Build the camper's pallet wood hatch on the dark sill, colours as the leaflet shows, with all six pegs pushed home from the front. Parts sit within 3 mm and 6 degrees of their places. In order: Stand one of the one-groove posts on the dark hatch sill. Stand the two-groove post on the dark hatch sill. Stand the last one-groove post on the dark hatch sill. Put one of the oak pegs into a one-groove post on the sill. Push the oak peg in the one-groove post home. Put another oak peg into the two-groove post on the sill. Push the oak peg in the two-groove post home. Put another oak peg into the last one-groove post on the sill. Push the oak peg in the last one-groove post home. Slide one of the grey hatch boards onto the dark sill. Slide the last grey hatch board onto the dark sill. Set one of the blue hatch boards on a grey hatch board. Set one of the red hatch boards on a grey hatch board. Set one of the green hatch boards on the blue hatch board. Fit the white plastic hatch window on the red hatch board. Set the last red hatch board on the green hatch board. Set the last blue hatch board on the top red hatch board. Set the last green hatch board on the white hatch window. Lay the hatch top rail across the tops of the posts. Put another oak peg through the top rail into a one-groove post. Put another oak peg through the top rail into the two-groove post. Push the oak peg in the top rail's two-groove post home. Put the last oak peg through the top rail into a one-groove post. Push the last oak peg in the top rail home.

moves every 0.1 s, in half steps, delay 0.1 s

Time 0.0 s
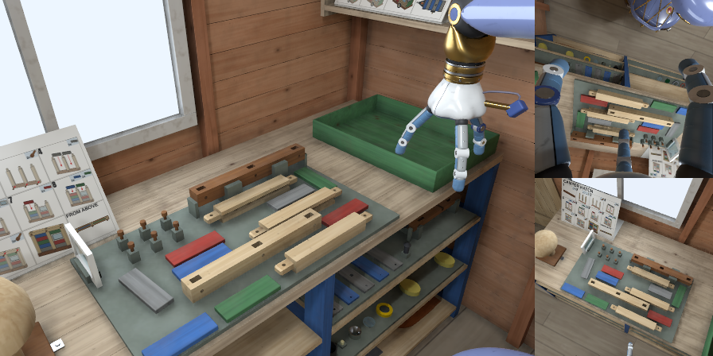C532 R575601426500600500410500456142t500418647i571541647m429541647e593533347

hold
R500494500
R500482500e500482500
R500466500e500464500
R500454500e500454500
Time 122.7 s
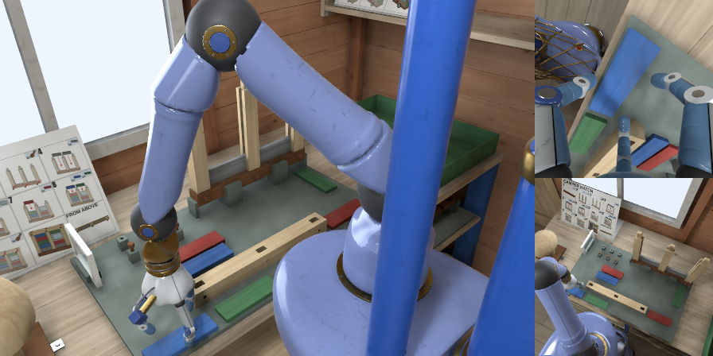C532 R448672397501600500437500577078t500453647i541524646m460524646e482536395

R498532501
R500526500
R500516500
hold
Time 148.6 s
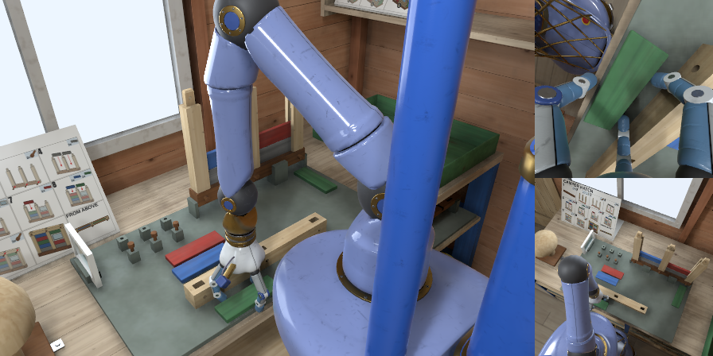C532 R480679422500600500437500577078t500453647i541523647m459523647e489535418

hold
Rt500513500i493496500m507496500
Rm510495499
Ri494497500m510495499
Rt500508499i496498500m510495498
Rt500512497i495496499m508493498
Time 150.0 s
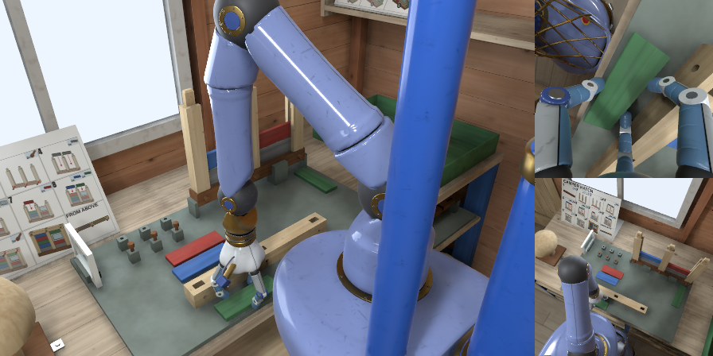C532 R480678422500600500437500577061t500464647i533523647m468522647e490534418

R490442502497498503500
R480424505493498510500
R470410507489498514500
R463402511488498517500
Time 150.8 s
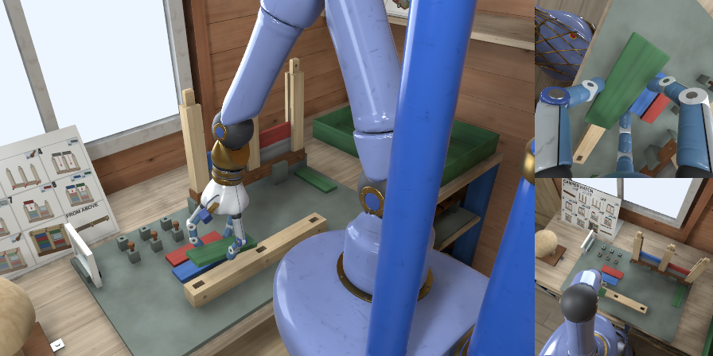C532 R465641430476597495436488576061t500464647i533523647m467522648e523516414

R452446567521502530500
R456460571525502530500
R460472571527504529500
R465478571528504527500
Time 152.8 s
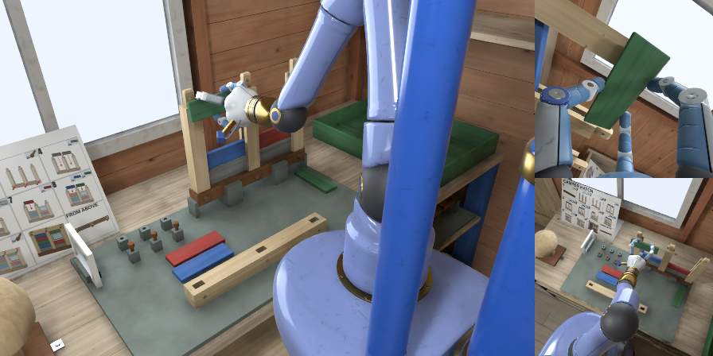C532 R465599504435512575492401509061t500464647i533523647m467522648e542522436

R523472540520506510500
R515482528513504509500
R507490515507502506500
R502496504
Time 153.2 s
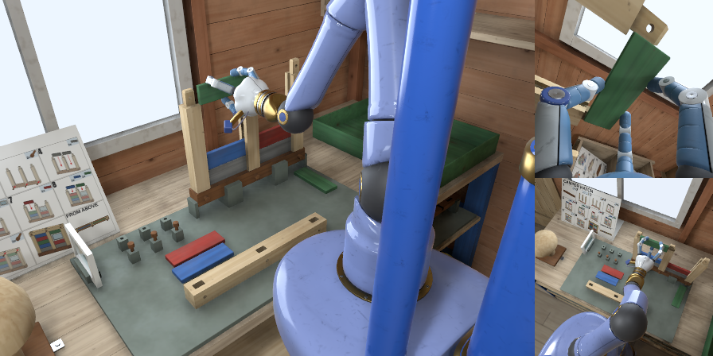C532 R469595511436500577498400499061t500464647i533523647m467522648e544524440

hold
hold
R494500505
R488502508502502499500
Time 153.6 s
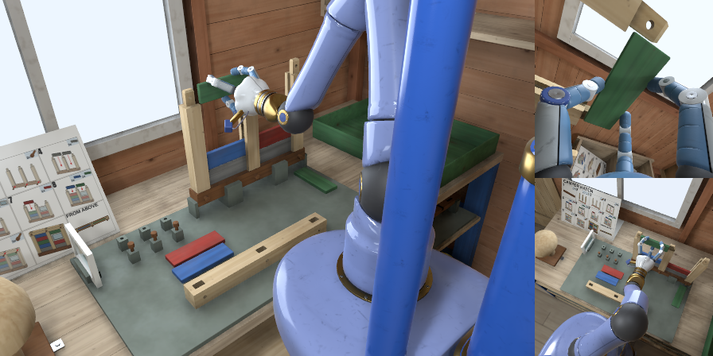C532 R469595511436500577498400499061t500464647i533523647m467522648e543525440

R485502511
R487502515500502500500
R489500514
R490502511
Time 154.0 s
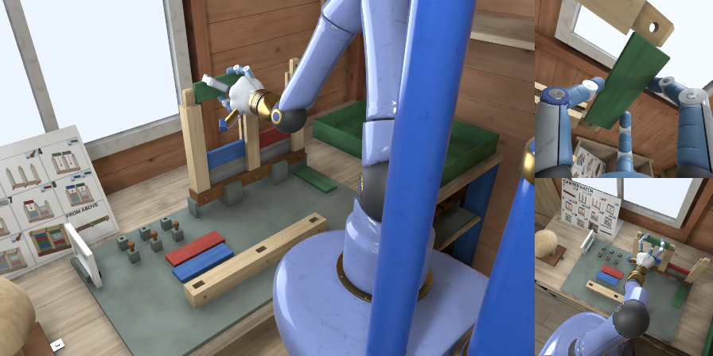C532 R465595514437500578498400498061t500464647i533523647m467522648e542526442

R494500507
hold
R500504500
R500510500
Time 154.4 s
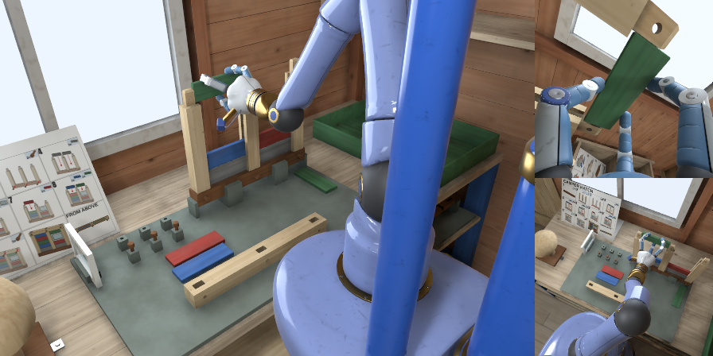C532 R465596514437500578498400498061t500464647i533523647m467522648e542527443

R501514502
R500512500
hold
R499502498
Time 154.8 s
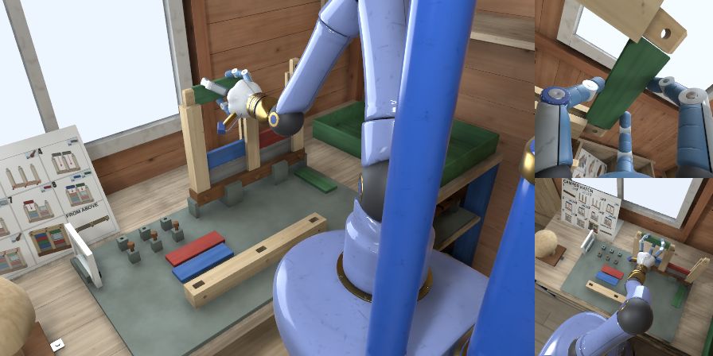C532 R465598515437500578498400498061t500464647i533523647m467522648e541529445

hold
hold
R500512500
R500526500e505524529
R501544502501500502500
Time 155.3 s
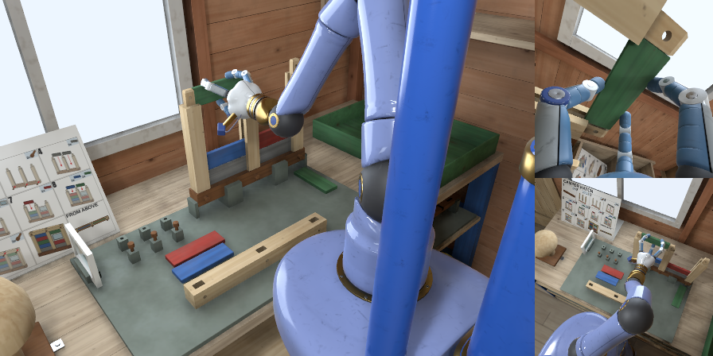C532 R465600514437500578498400498061t500464647i533523647m467522648e542531448

R503558501
R502572499
R500576500
R500572500
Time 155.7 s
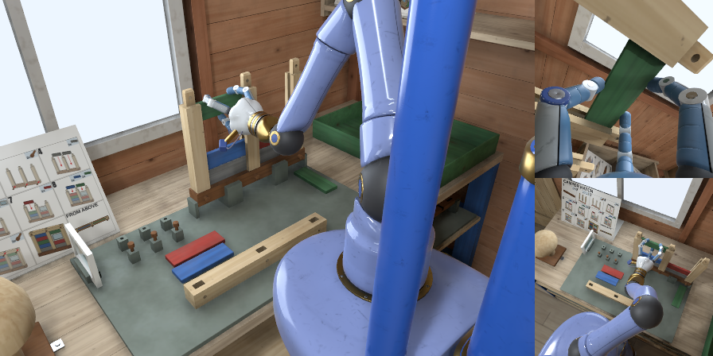C532 R465613515437499578499400498061t500464647i533523647m467522648e540543460

R502564499
R502546499
R500532500
R500516500
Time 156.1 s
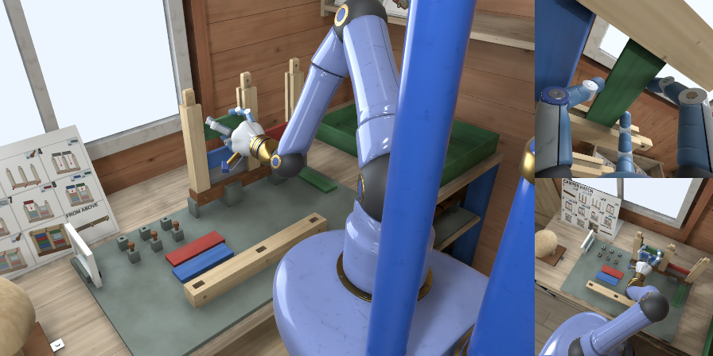C532 R465625515437499578499400498061t500464647i533523647m467522648e538552466

hold
hold
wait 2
R502500499t500501500i497495499m499499499
Rt500499500i499500500m500500501
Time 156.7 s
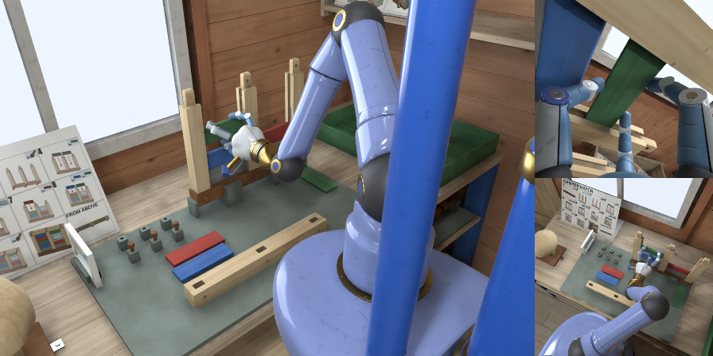C532 R465626515437499578499400498061t500463647i533523647m467522648e538553466

R501500497i501501500m499500500
R503500497t500500499i502501500m498501500
R505500496t500499500i503501500m498501500
R506502495t500498500i504501500m497502500
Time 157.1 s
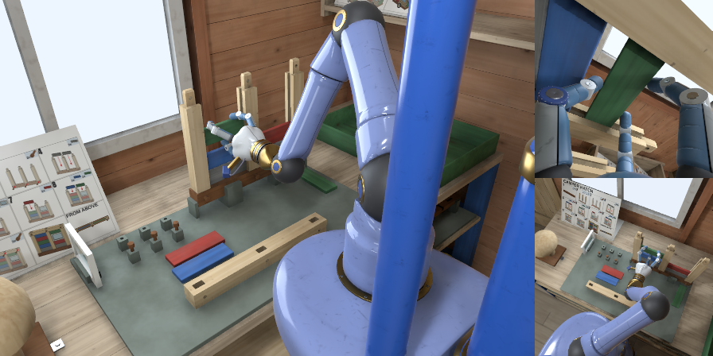C532 R466626514437499578499400498065t500461647i534524647m466523648e538553466

R506504493t500491500i508503500m493503500
R507506490i506501500m494501499
R509508487t500492499i503499500m496500499
R513508485t500498499
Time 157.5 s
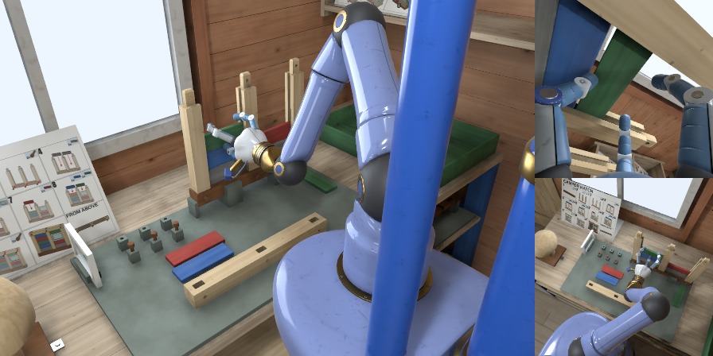C532 R467627512437499578499400498079t500452647i541525647m460524647e539553467

R515504484t500501500
R514502483
hold
R503500497t500501500
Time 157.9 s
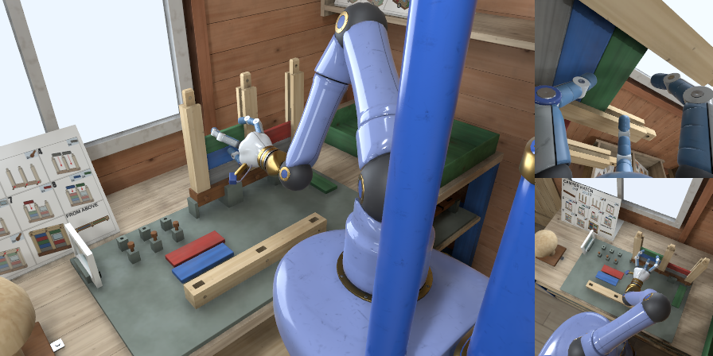C532 R470628509437499578499400498078t500453647i540524647m460524647e539553467

hold
hold
R492504488502494499500t500505500i495497500m505497500e503506503
R482510475500488496500t500510500i491494500m509494500e499506503
R470516459499482494500t500505499i494496499m506496499
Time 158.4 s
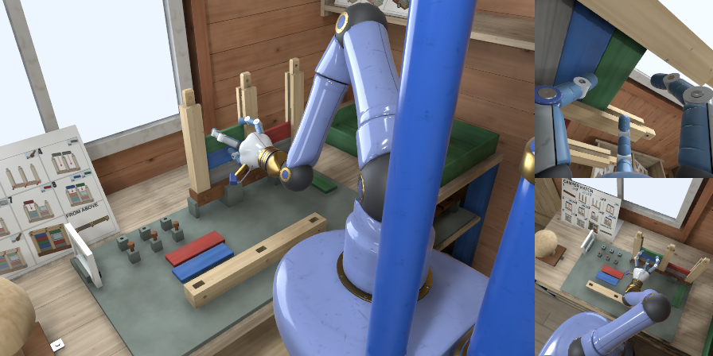C532 R468629506434500575498400498069t500457647i537522647m463522647e540554467

R461520445499476489500t500501500i499499500m501499500
R451526432500470487500t500503500i498498500m502499500
R446528426500466487500t500507499i492495498m508495498
R446530426500466485500t500501500i498499500m502499500
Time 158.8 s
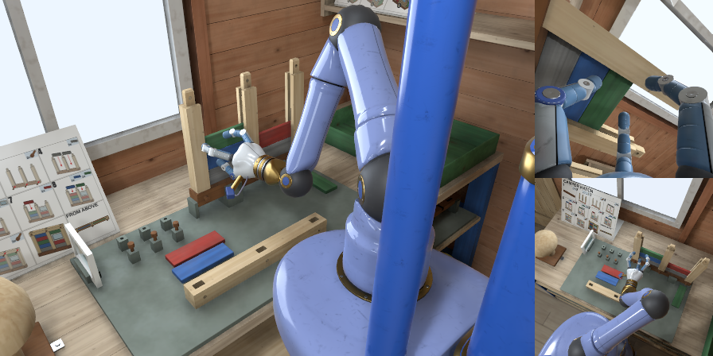C532 R460634495423505563491400496062t500461647i534519647m466520647e534555467

R447528428500464485500t500503499i496498499m504498499
R448526431500464485500t500499501i502501501m498501501
R453524436497464484500
R459522444496464482500i502501501
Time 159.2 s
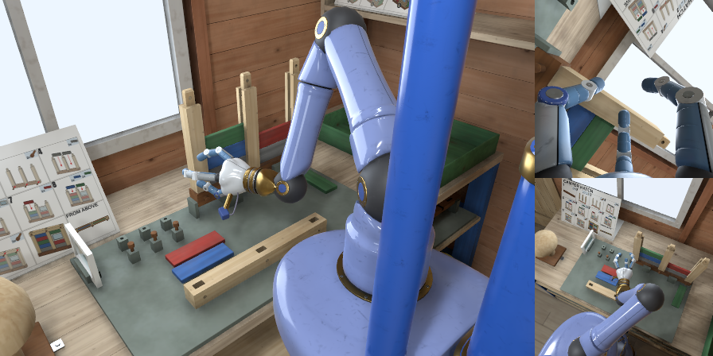C532 R448640479410514542482402493055t500464646i530517646m470518646e528554466

R462518451496464482500
R468512464496466482500
R475508474498466481500
R478504486498466481500
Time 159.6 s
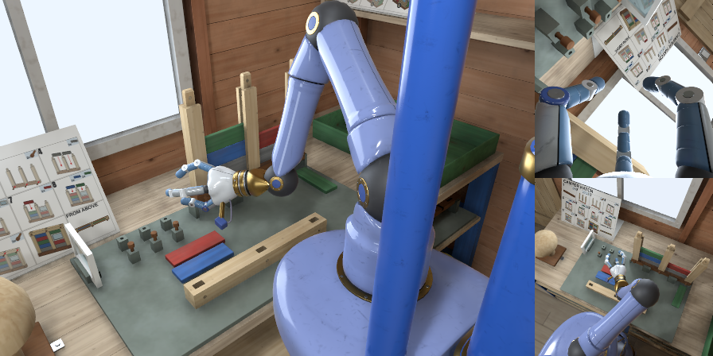C532 R440644469405528516470405489057t500463647i532518647m469518647e525550462

R476502491495466480500
R463504491495466480500
R449508484497466479500
R434510478498466481500
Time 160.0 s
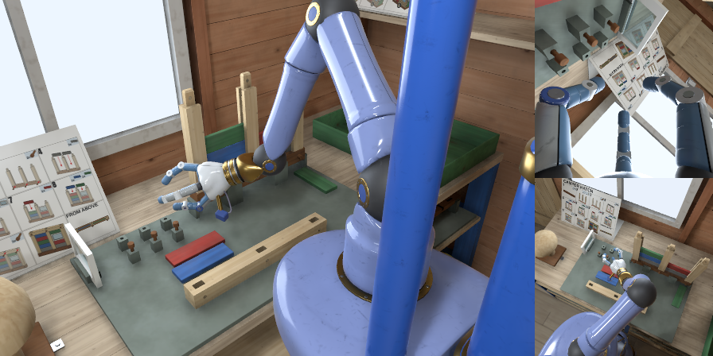C532 R434645466408539495462409484057t500463647i532518647m469518647e523547460

R424512474498466481500
R415514469500466480500
R407516466500466480500
R402516464499468483500
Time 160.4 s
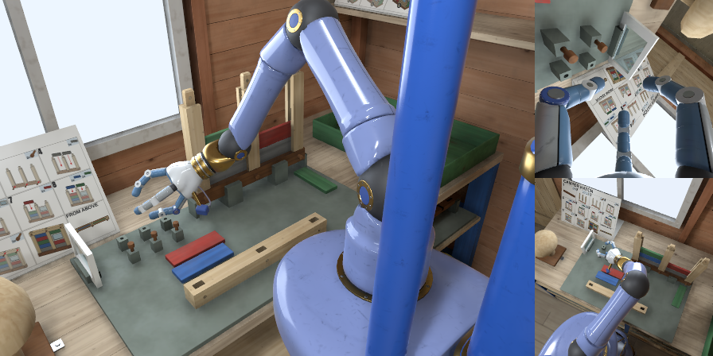C532 R417649460418551473455414474057t500463647i532518647m469518647e509551457

R401516462499468483500
R411514464500470485500
R424512469500476487500
R446508479499484489500
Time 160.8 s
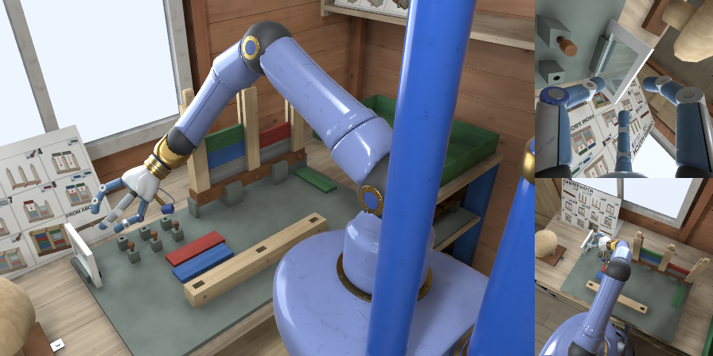C532 R398652452433559455453419464057t500463647i532518647m469518647e490561449

R465506486499490494500
R481502493501494497500
hold
hold
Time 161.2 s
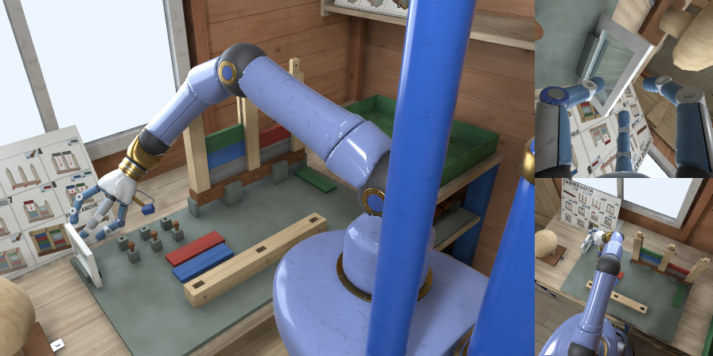C532 R392653449440562450452422461057t500463647i532518647m469518647e484565447

hold
hold
R492508493
R483518488
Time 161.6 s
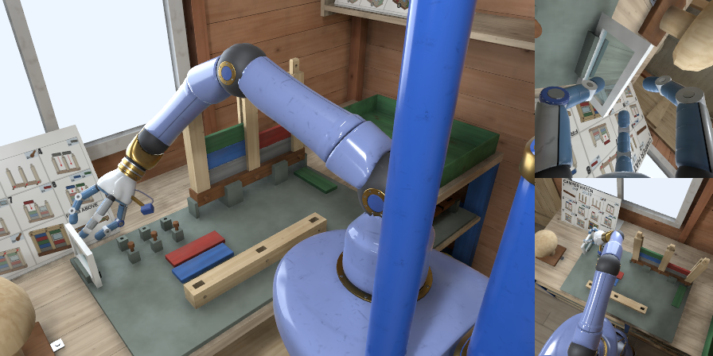C532 R391654448440562450452422461057t500463647i532518647m469518647e484566446

R480522485499502503500
R483520486
R490510492
hold
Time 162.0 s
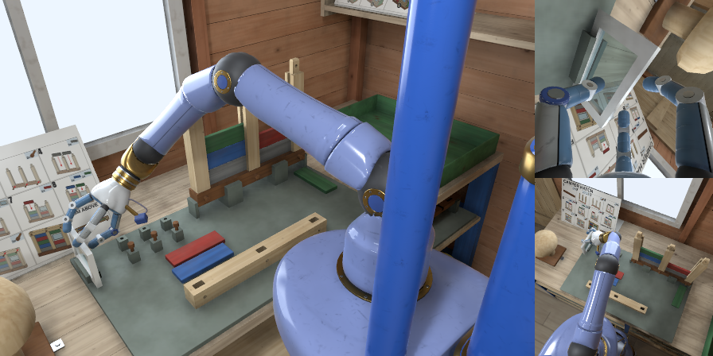C532 R387658446439561450452421462057t500463647i532518647m469518647e482569446

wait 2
R500500500
Rt500509500i494497500m506497500
Rt500505502m505497500
Rt500505502m505497500
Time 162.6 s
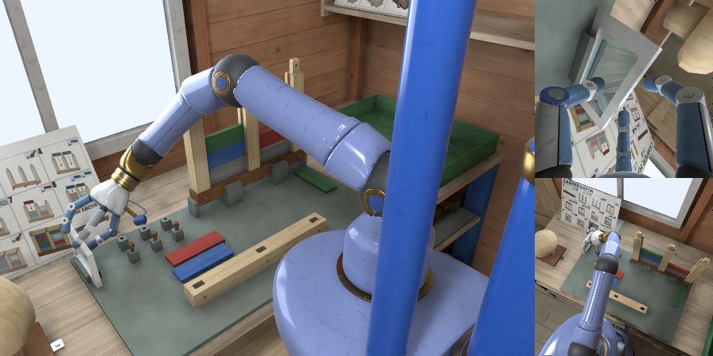C532 R387658446438561450452421462051t500467647i530517647m471517647e482569446

Rt500505502i494497500m506497500
Rt500507501i495497500m505497500
Rt500508500
Rt500509499
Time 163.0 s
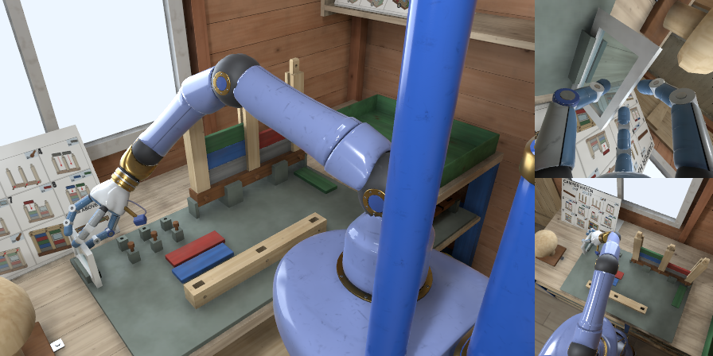C532 R387658446438561450452421462037t500474649i523514647m477513647e482569446

Rt500510498
Rt500510498
Rt500510498m501499500
Rt500511497i499499500
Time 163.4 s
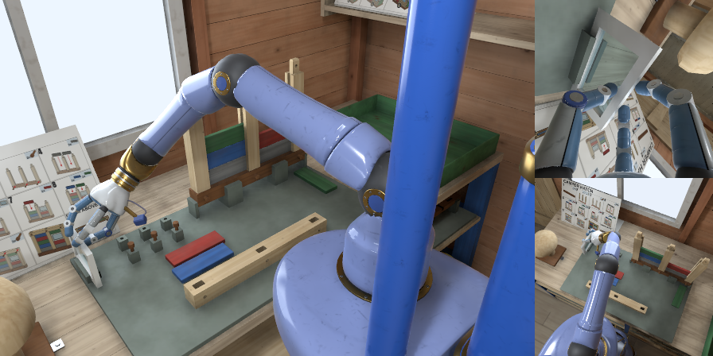C532 R387658446438561450452421462029t500484648i522514647m478514647e482569446

Rt500512496i499497499m502497499
Rt500514494i499495499m502494499
R500496500t500515492i498492498m503492498
R500484500t500515491i498490497m503489497
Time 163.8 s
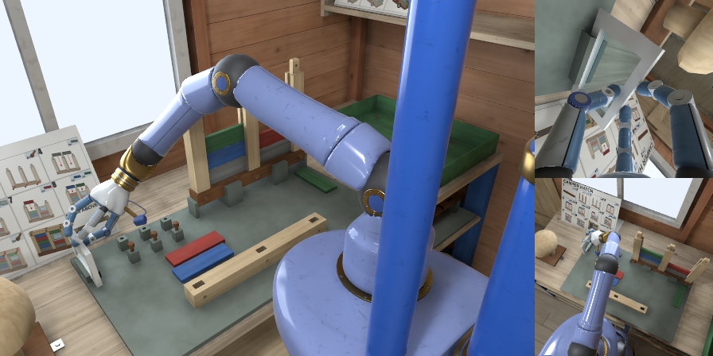C532 R387658446438561450452421462028t500487648i522515647m478515647e482569446

R503468501500502500500i496489497m504489497
R519454507499508498500e525452502
R541444516498514496500
R565440525499522494500
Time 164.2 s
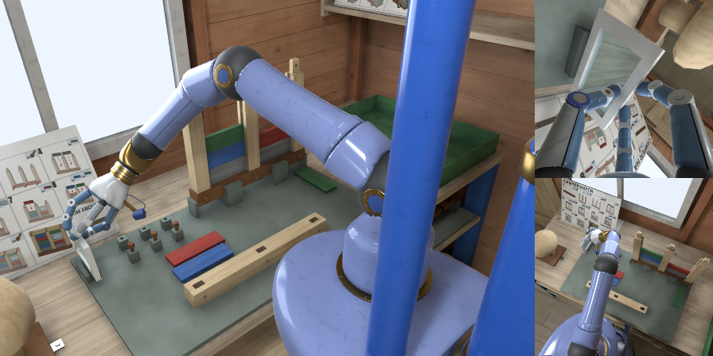C532 R391649448436562454449421465028t500486647i521514647m479514647e487560446

R582442530499528489500
R590444533499532487500
R591444535499532487500
R590446533499532487500
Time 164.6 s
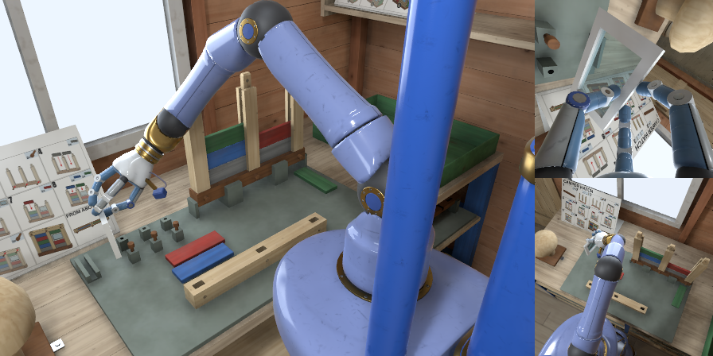C532 R409638455432566468437425478027t500486647i521514647m479514647e500540442

R591446535499532487500
R589446536497530488500
R589446540497530488500
R587446541498530490500
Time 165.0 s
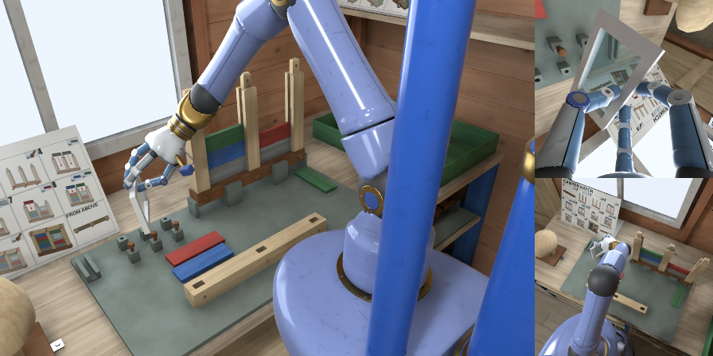C532 R428626463432571483428430495027t500486647i521514647m479514647e513526432

R588448543498530490500
R586450548498528492500
R583450552498526492500
R583450556499524494500
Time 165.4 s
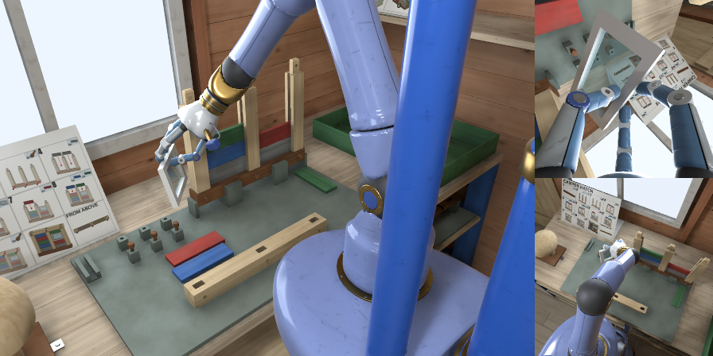C532 R446616473434575497425434511027t500486647i521514647m479514647e523518422

R582452559498522496500
R579454565499522498500
R577456570499522498500
R571456573499522498500
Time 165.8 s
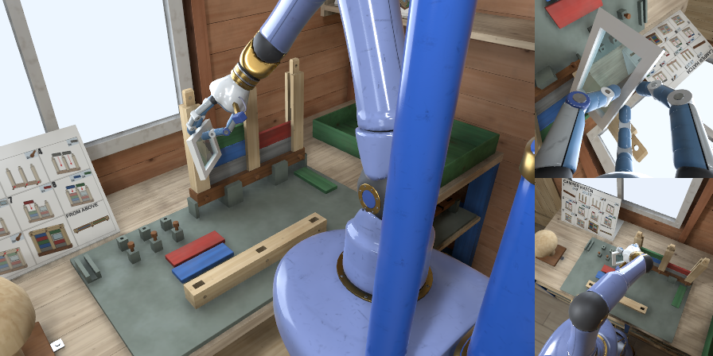C532 R463606486435576507427435523027t500486647i521514647m479514647e530515418

R568458574501522497500
R563456579503524497500
R559456580503526497500
R557456584503528497500
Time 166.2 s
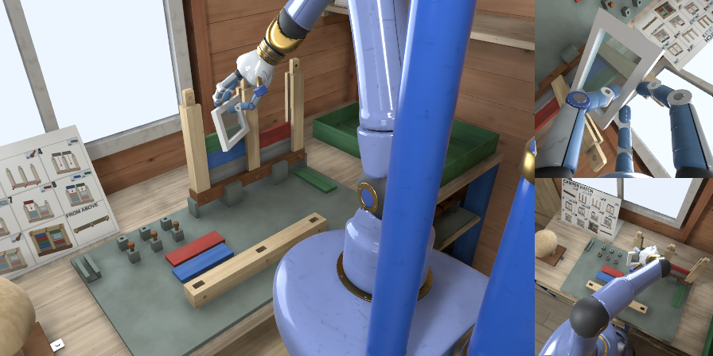C532 R476597503439577518431437535027t500486647i521514647m479514647e532515419

R553458586502530495500
R548458588502532495500e501508522
R543458588504532494500e500510524
R544458590504534494500
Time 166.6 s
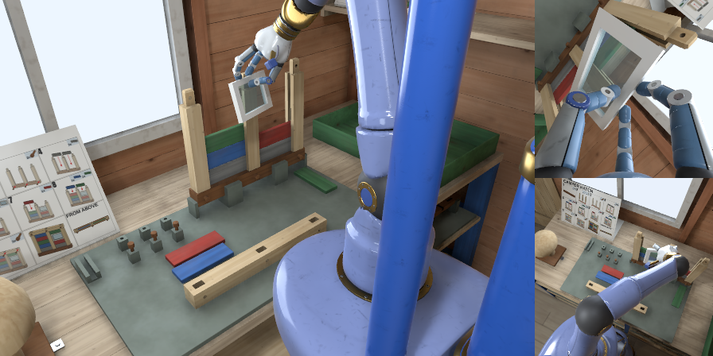C532 R486589519446579530437438547027t500486647i521514647m479514647e532517424

R543458588504534494500
R537462580505530496500
R532468569505526496500
R524478551505518496500
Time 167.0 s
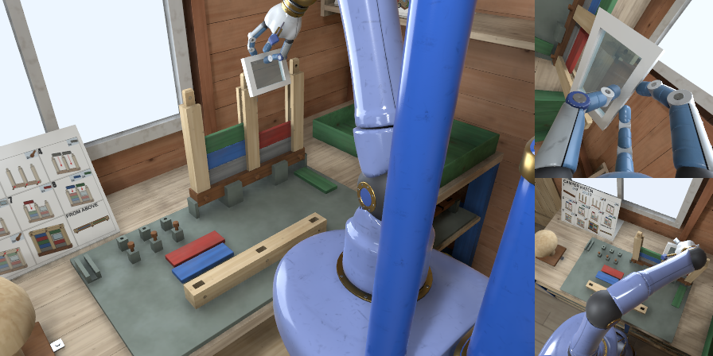C532 R495581537457580542446440559027t500486647i521514647m479514647e529521431

R515484533503512497500
R508490516502508499500
hold
hold
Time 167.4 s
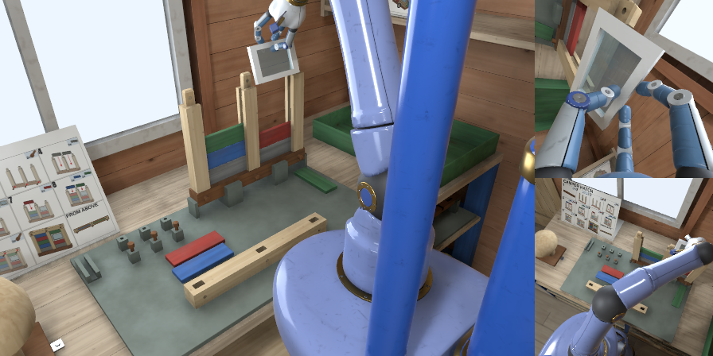C532 R498578543462580547450440562027t500486647i521514647m479514647e528522433

hold
R501502497506498504500
R500504496511498506500
R497504499
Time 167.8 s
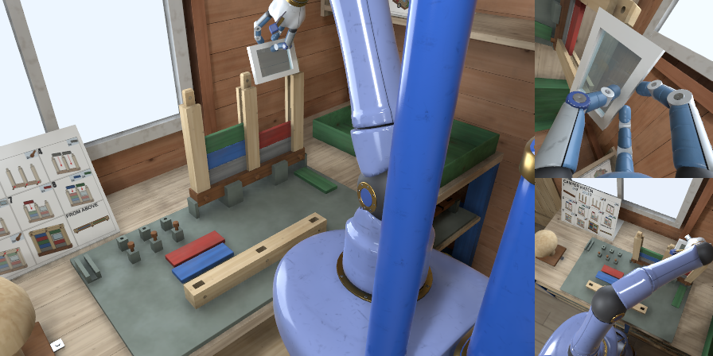C532 R498579543461578549451437560027t500486647i521514647m479514647e529521431

R492504506
R489508514500500500500
R487506515
R489504514
